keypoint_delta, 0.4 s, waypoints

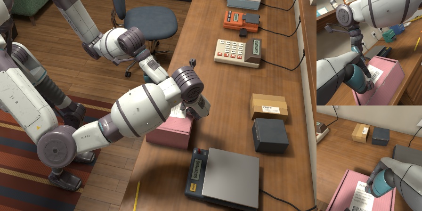R 113 864 743, -38 81 44, 84 51 -21, 0, tips 22 46 153, 24 70 155, 9 54 93. L 13 857 801, 19 97 -15, -75 24 62, 4, tips 21 -41 154, 24 -76 155, 9 -55 93. Base. Camera 1743, 0 75 66, 100 0 0

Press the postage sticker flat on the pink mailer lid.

R501505499496497501504502499t500500500i497518503m500500500 L501490506496501502502499497t500500499i500499500m500500500 B500500500
